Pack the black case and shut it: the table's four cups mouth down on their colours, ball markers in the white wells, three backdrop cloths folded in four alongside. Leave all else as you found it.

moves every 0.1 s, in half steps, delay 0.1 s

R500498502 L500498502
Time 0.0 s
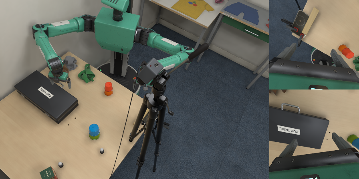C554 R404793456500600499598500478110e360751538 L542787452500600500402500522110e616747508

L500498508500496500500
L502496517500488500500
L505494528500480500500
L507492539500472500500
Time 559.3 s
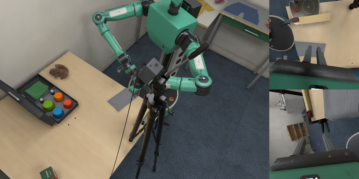C554 R543827500561538430470592523054e457768605 L532800449499600500423499436016e621726426

R554476448459524473500
R541474451461530474500
R530478454463538476500
R514484460467544477500
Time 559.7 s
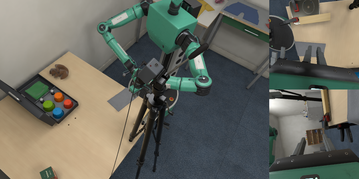C554 R551822489549506413490599501054e467790604 L532800449499600500423499436016e621726426

R502492468470548478500
R489500477476552482500
R481512485482558483500
R474522496489560485500
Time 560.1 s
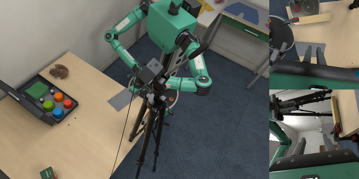C554 R550823484514485402501599484054e484810607 L532800449499600500423499436016e621726426

R471534509497560487500
R470544521502560490500
R474550531508558492500
R476556537513554491500
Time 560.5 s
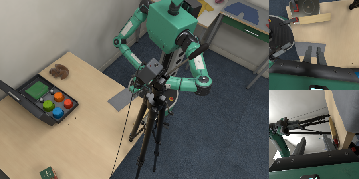C554 R544832487473486405501599485054e503825611 L532800449499600500423499436016e621726426

R481556543516548492500
R486556548518544494500
R492550548518540494500
R495544544517534496500
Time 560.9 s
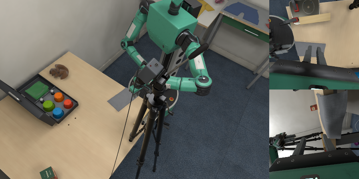C554 R541843496444499417503600496054e519833616 L532800449499600500423499436016e620726426

R499536539516526496500
R500528531513520497500
R500520523511514499500
R502510515506508500500
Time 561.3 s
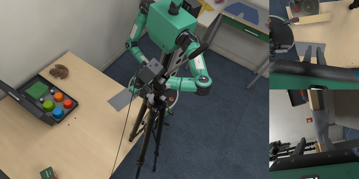C554 R541850502432508427505600506054e527835619 L532800449499600500423499436016e620726426

hold
R501500502
hold
R500498502
hold
